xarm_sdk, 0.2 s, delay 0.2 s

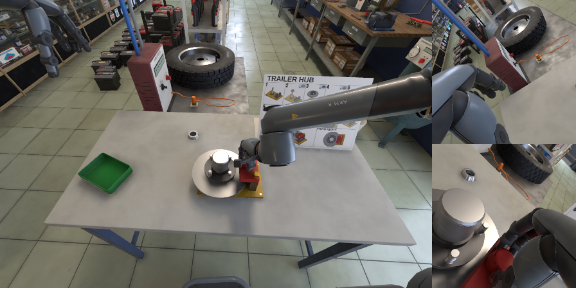R 480 -120 974, -1 2 -100, 99 11 -1, 28, tips 16 26 123, 26 71 125, 6 70 125, -14 43 57. L 530 296 1316, 0 0 -100, -100 0 0, 96, tips 17 13 122, 29 -106 123, 6 -107 125, -18 -107 121. Head -2 49. Camera 129 -3 1480, 66 -2 -75, -4 -100 0
right.set_servo_cartesian([479.9, -120.3, 974.1, -179.6, -1.0, 96.3])
right.set_gripper_position(246)
right.move_thumb(16.2, 26.4, 123.4)
right.move_index(25.7, 71.1, 124.7)
right.move_middle(5.6, 70.5, 124.7)
right.move_ring(-13.5, 42.6, 56.8)
left.set_servo_cartesian([529.9, 296.2, 1315.7, 179.9, 0.0, -90.0])
left.set_gripper_position(850)
left.move_thumb(16.9, 12.7, 121.9)
left.move_index(29.1, -106.0, 123.5)
left.move_middle(5.6, -106.9, 124.6)
left.move_ring(-18.0, -107.0, 121.0)
head.move(-2.1, 48.8)

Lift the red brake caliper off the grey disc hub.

right.set_servo_cartesian([479.9, -119.8, 980.8, -179.6, -0.9, 96.3])
right.set_gripper_position(110)
right.move_thumb(25.9, 78.7, 91.4)
right.move_index(22.7, 39.0, 111.7)
right.move_middle(5.6, 41.4, 109.7)
right.move_ring(-13.4, 42.3, 57.0)
left.set_servo_cartesian([529.0, 296.4, 1316.0, 179.9, 0.0, -89.9])
